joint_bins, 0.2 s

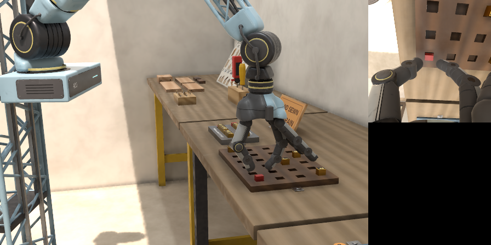R joints 26 47 4 96 -6 37 -35, 707 -276 48, 0 0 -100, 96 28 0, 25, tips 0 -26 176, 30 125 157, 0 23 178, -30 125 157. Torso joints 555. Camera 630 -1322 402, -10 97 -23, 99 10 -3

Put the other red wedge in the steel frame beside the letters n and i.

128 132 128 128 128 124 128 43 128 128 128 128 128 128 128 128 128 128 128 128 128
